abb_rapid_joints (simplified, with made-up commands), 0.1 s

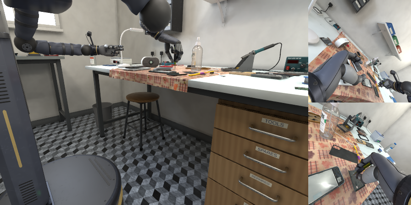R joints 39 24 -59 98 -2 -105 95, 560 -173 834, 15 -10 -98, 67 -72 17, 4, tips 14 36 124, 24 55 126, 6 56 126, -10 41 61, -21 40 55. L joints -17 27 7 103 121 -36 -4, 471 230 904, 29 -96 0, -96 -29 0, 35, tips 15 -22 124, 24 -72 125, 6 -72 125, -10 -40 66, -22 -39 59. Torso joints 703. Base. Camera -69 -724 856, 63 72 -29, 75 -66 0
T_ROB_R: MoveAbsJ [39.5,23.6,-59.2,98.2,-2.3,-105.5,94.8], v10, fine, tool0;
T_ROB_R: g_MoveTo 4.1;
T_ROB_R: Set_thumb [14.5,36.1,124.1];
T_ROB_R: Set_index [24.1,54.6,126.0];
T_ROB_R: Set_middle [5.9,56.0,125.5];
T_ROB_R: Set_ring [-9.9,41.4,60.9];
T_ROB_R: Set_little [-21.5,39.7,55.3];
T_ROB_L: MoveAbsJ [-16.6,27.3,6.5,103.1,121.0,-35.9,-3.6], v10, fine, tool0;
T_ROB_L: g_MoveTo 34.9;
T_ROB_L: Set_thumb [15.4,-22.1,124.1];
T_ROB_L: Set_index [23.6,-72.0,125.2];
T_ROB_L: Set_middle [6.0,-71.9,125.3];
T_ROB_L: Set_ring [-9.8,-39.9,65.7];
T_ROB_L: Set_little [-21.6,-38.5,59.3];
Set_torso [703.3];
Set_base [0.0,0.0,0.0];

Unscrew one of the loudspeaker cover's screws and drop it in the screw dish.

T_ROB_R: MoveAbsJ [37.2,28.1,-58.8,103.2,-1.5,-105.8,95.5], v200, fine, tool0;
T_ROB_R: g_MoveTo 0.0;
T_ROB_R: Set_thumb [15.5,45.1,122.1];
T_ROB_R: Set_index [22.9,48.0,123.9];
T_ROB_R: Set_middle [5.9,51.3,123.3];
T_ROB_R: Set_ring [-9.9,42.4,57.9];
T_ROB_R: Set_little [-20.6,40.5,53.6];
T_ROB_L: g_MoveTo 34.6;
T_ROB_L: Set_thumb [15.6,-22.1,124.4];
T_ROB_L: Set_index [23.6,-71.5,125.2];
T_ROB_L: Set_middle [6.0,-72.0,125.3];
T_ROB_L: Set_little [-21.4,-39.0,58.7];
Set_base [0.1,0.0,0.0];
